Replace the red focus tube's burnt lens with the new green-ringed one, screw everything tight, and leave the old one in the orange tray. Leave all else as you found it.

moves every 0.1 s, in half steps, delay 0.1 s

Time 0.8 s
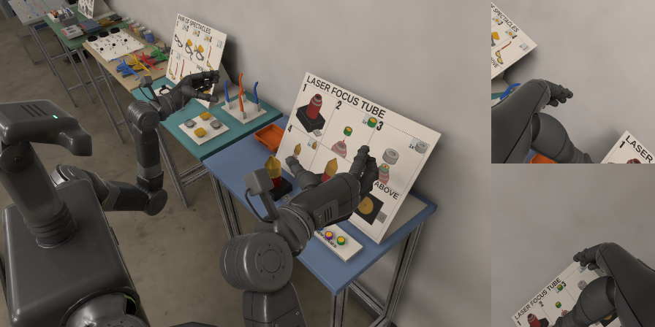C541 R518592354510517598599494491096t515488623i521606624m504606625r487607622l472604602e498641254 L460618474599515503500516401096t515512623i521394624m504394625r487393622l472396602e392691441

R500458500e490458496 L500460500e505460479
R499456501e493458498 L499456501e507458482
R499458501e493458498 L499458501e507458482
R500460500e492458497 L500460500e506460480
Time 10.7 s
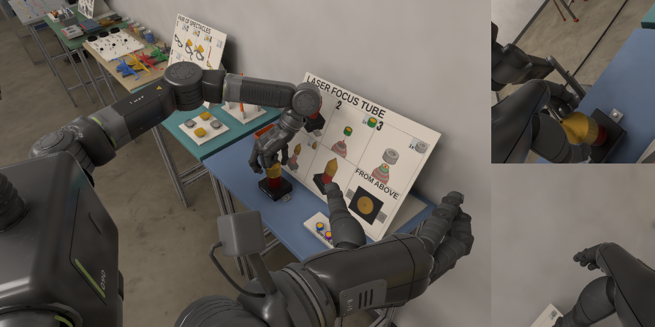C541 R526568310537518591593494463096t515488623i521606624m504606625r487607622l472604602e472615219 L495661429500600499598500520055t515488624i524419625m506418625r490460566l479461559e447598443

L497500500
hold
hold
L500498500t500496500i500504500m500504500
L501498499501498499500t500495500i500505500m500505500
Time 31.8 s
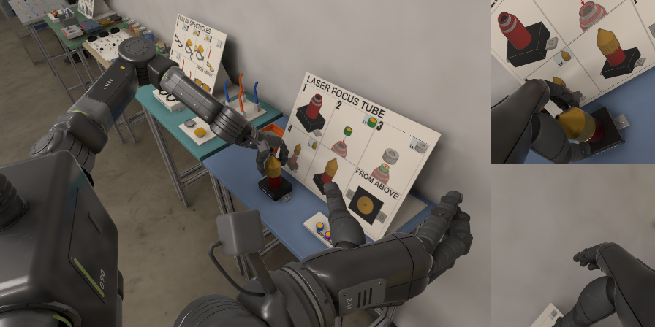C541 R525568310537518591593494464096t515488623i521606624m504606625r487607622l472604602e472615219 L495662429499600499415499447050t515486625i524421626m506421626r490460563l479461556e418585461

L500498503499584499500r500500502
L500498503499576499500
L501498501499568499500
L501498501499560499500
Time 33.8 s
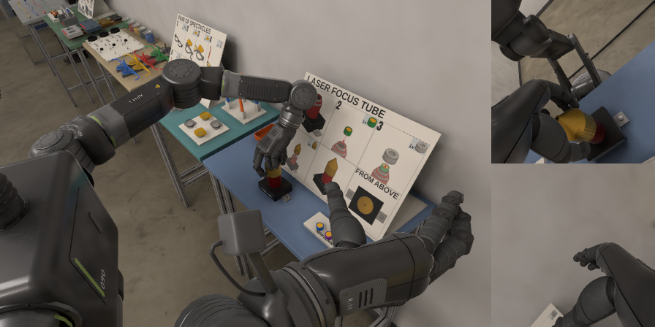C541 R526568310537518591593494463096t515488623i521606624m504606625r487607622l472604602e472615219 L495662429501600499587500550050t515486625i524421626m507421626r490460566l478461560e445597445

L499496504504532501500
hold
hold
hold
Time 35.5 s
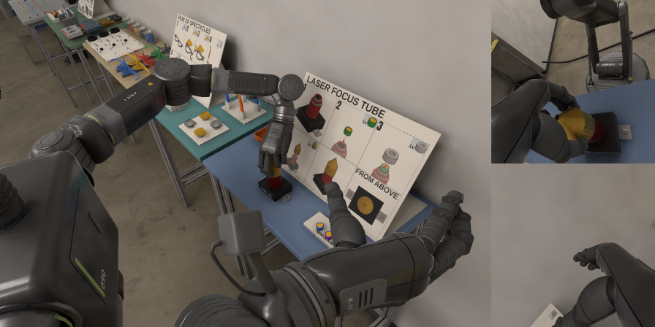C541 R526568310537518591593494464096t515488623i521606624m504606625r487607622l472604602e472615219 L495662429500600501542499591038t515480624i524426625m506427625r490460562l479460556e435597453

L499498501499388499500r500500497l500500498
L499496501499388499500
L499496501499400499500r500499497l500499498e420482530
Re497496497 L499498501501412499500e440468516
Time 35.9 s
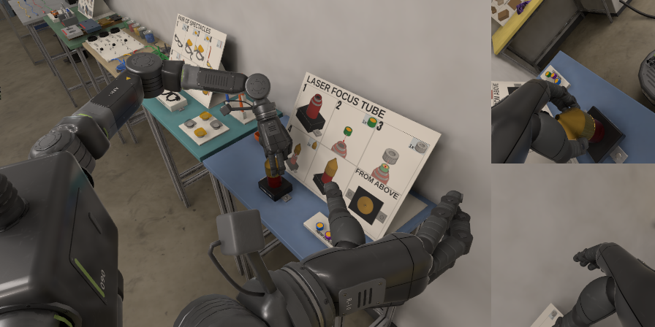C541 R525568310537518591593494463096t515488623i521606624m504606625r487607622l472604602e472615219 L495662429499600500461499592038t515480624i524427625m506427625r490460559l479460553e416596463

L499498501501420499500
L497498500501428499500r500499499l500499499e470466504
L497498500500438500500
L497498500500440500500e486494503
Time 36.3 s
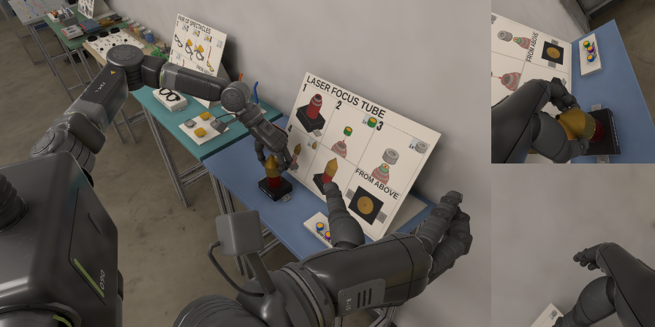C541 R525568310537517591593494463096t515488623i521606624m504606625r487607622l472604602e472615219 L495662430499600500415499553038t515480624i524427625m506427625r490459557l478459552e406589465

L497498500500438500500r499499499l500500499e484516507
L497498500500436500500e494528506
L497498500500434500500e506532503
L499498501500430500500
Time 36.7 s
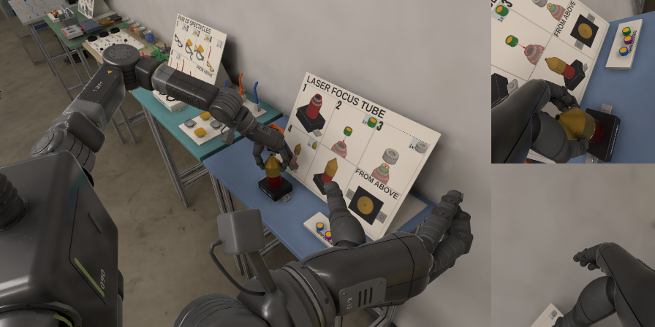C541 R526568310537518591593494464096t515488623i521606624m504606625r487607622l472604602e471614219 L495662429499600500401499511038t515480624i524427625m506427625r490458556l478458551e404591466

L499498501500418500500
L500498500500406500500
L500498500501396501500
L500498500501390501500e594494462
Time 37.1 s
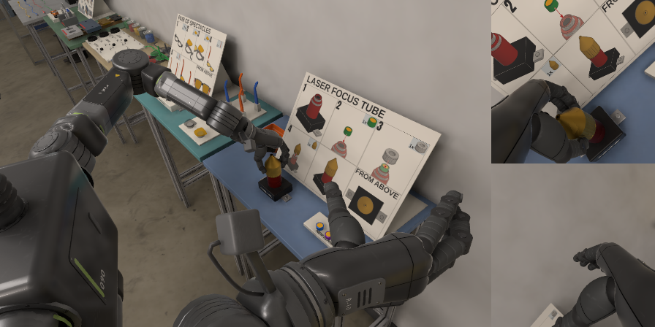C541 R525568310537518591593494463096t515488623i521606624m504606625r487607622l472604602e472615219 L495662429500600499412499453038t516480624i524427625m506427625r490458556l478458551e411594464

Re501502501 L500498500500390500500
L500498500500388500500t500482497r500499500e590502449
L497496500500388503500
L497496500500388503500e575494445
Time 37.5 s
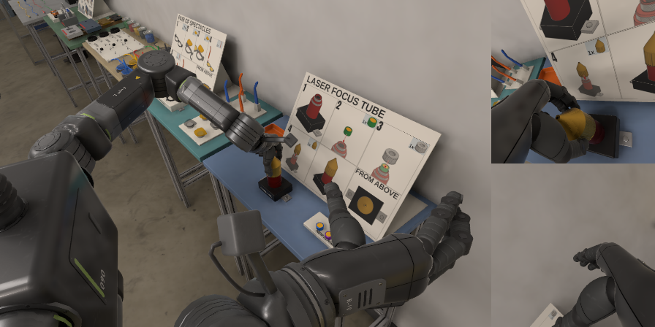C541 R525568310537518591593494463096t515488623i521606624m504606625r487607622l472604602e472615219 L495662430501600499475499403038t515481624i524428625m506428625r490458556l478458551e431594456

L497496500500388503500e566464442
Re497496497 L499492499500392503500e556448440
L499492499500430500500e530462462
hold
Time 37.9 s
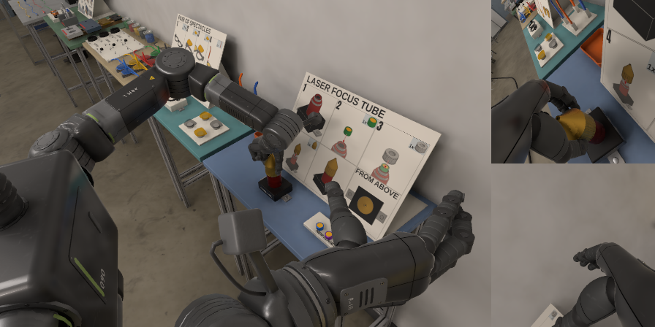C541 R526568310537517591593494463096t515488623i521606624m504606625r487607622l472604602e471614219 L495661430500600500554500416038t514481625i524428625m506428625r490457556l478458551e445588444

L499494501500496500500
hold
hold
L497492500499508499500
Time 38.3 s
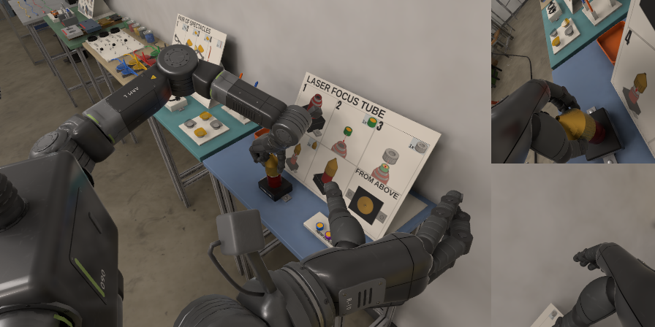C541 R525568310537518591593494463096t515488623i521606624m504606625r487607622l472604602e471614219 L495661430500600500563500423038t514481625i524428625m506428625r490457556l478458551e446587442

L497482500499516499500
L499468501500530500500
L497458503500544500500
L491454505500560500500
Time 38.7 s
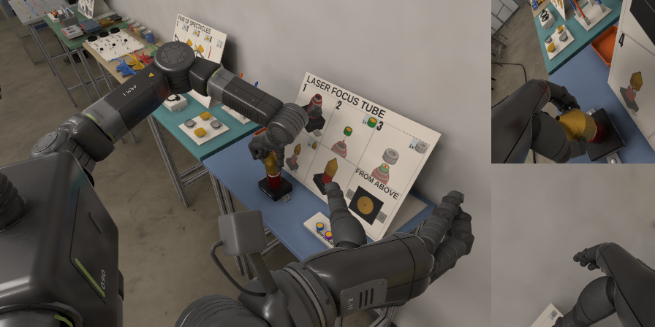C541 R526568310537518591593494464096t515488623i521606624m504606625r487607622l472604602e471614219 L496657430500600500553500415038t514481625i524428625m506428625r490457556l478458551e444585443

L483458511500572500500e447468537
Re503504503 L468474525500580500500e423474552
L455490537500586500500e397490566
L444504546500592500500e367512575
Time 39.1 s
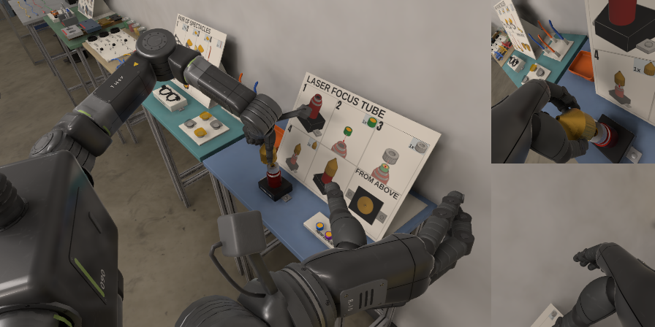C541 R526568310537517591593494464096t515488623i521606624m504606625r487607622l472604602e471614219 L493650431500600500512500401038t514481625i524428625m506428625r490457556l478458551e432578451

L438510548499596499500e340534573
L437518547500596500500e326558562
L443522541500594500500e329576539
L456536532500592500500e351580518
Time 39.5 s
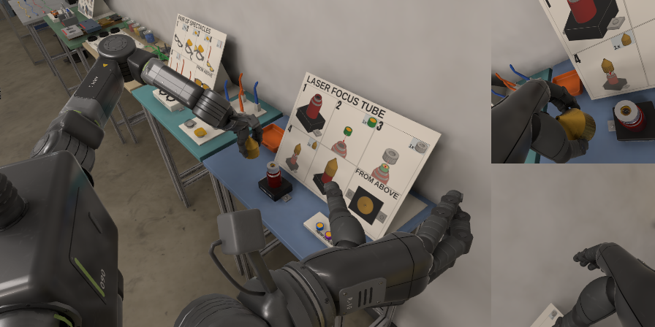C541 R526568310537518591593494464096t515488623i521606624m504606625r487607622l472604602e472615219 L481652441500600499446499416038t514481625i524428625m506428625r490457556l478458551e400585466

L470550523499588499500
L481562515500584500500
L491572508500580500500
L499574504500570500500
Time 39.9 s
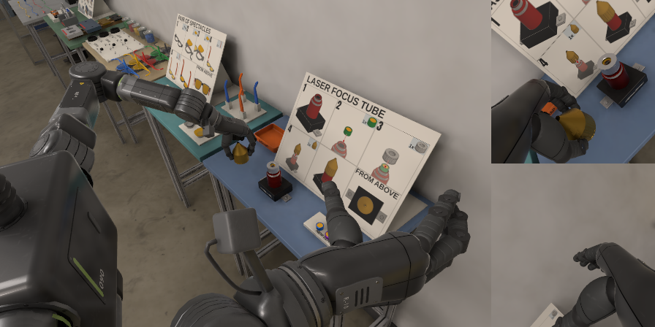C541 R525568310537518591593494463096t515488623i521606624m504606625r487607622l472604602e472615219 L472663447499600500403499476038t514481625i524428625m506428625r490457556l478458551e376599467

L503566503499558499500e517506500
Re503504503 L501552501499542499500e520508503
L500532500500524500500
L500516500
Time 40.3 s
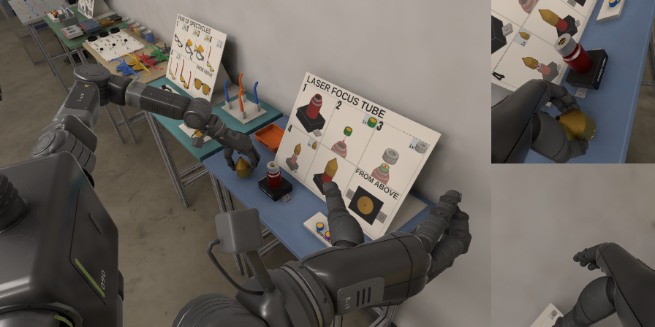C541 R525568310537518591593494463096t515488623i521606624m504606625r487607622l472604602e472615219 L472676447499600500401499517038t514481625i524428625m506428625r490457556l478458551e378600467

L501506499
L500502497
hold
hold
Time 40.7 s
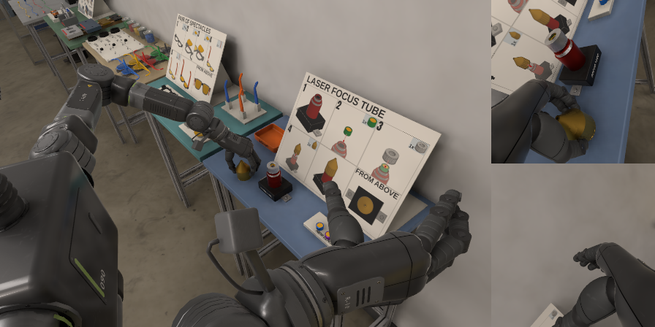C541 R525568310537518591593494463096t515488623i521606624m504606625r487607622l472604602e472615219 L472680448499600500403499523038t514481625i524428625m506428625r490457556l478458551e379600467

L500500500t501488498i499505500m501505499
Lt500497500i500501500m500501500
Lt500501500i500499500m500499500
Lt500501500i500499500m499499500
Lt500502500i500498500m500498500
Lt500502500i500498500m500498500
Lt501507500i500493500m500493500r500501502l500501501
Li500493500m500492500r501503503l501502505
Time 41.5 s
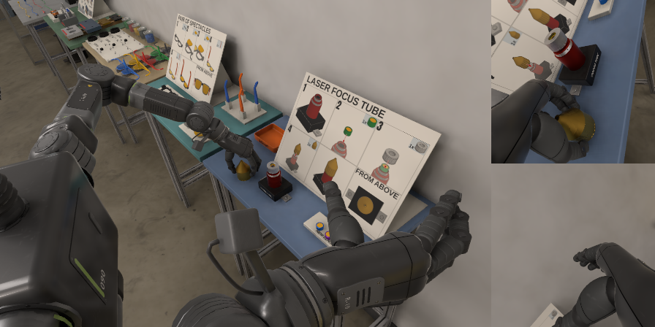C541 R525568310537518591593494463096t515488623i521606624m504606625r487607622l472604602e472615219 L472680448499600500403499523045t514484625i524424625m506425626r490457556l478458551e379600467

Lr500501505l501501504
Lt500501500r500501503l501502504
Lm501499500r500500502l500501504
Lr500499504l500501504
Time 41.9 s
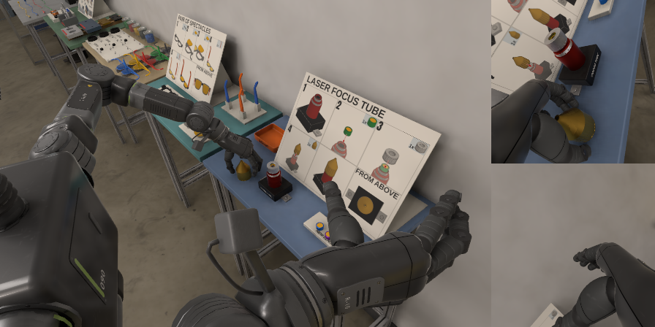C541 R525568310537518591593494463096t515488623i521606624m504606625r487607622l472604602e472615219 L472680448499600500403499523057t515490625i524418625m506417626r490459561l479461556e379600467

Lr500499504l500499503
Ll501500502
L500494497r500500502
L500488497r500501501
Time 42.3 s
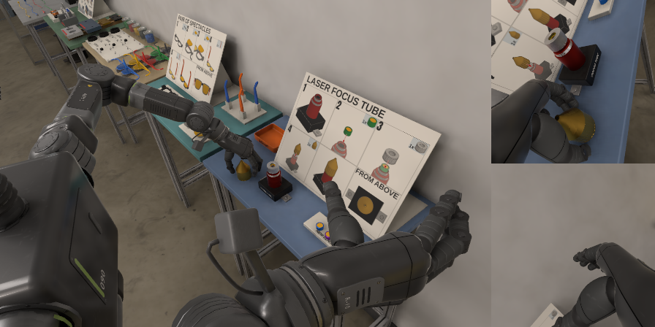C541 R525568310537518591593494463096t515488623i521606624m504606625r487607622l472604602e472615219 L472680448499600500403499523057t514489625i524418625m507417626r490458564l478461559e379600467

L500478500500506500500
L500460500500518500500r500501501
L500442500500532500500
L500426500500552500500
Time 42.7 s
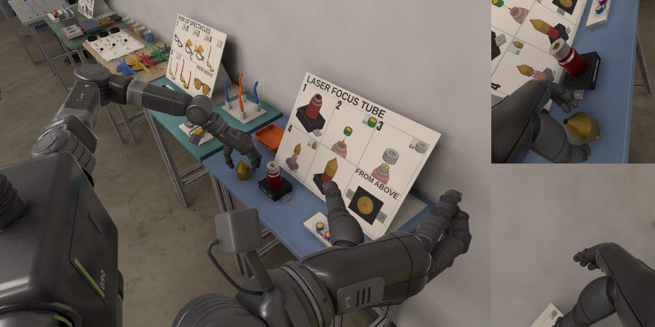C541 R525568310537518591593494463096t515488623i521606624m504606625r487607622l472604602e472615219 L472674448499600500405499532057t514489625i524418625m507417626r490459566l479461560e378600467

L503420497500570500500
L514424489500586500500
L526436478499594501500
L542454465499598501500
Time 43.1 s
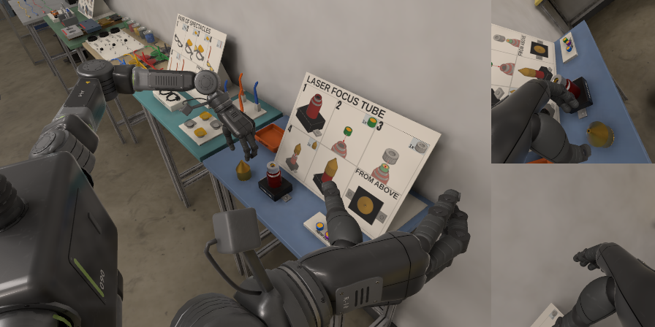C541 R525568310537518591593494463096t515488623i521606624m504606625r487607622l472604602e472615219 L473658446500600501436499577057t514489625i524418625m507417626r490460566l479461560e383598468

L553474457500598500500
L562486452501600501500e653480466
L562490449501596501500e654484449
L558490450500588500500e636492439
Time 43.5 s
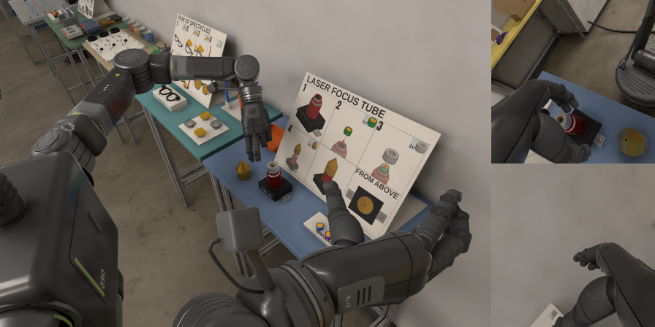C541 R525568310537518591593494463096t515488623i521606624m504606625r487607622l472604602e472615219 L485652438500600501504499600057t514489625i524418625m507417626r490460566l479461560e411593464

L548494457500576500500e613500439
L533494471500554500500e579496449
L517498483500532500500e549500467
L506496494501514499500e520502486
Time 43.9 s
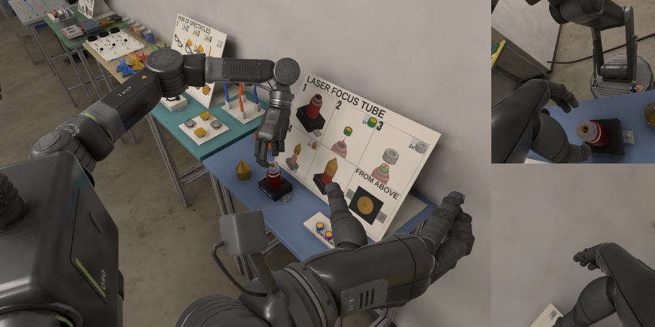C541 R526568310537518591593495463096t515488623i521606624m504606625r487607622l472604602e472615219 L495651430500600500549500587057t514489625i524418625m507417626r490460566l479461560e435592453

hold
hold
L499498501500500500500
hold
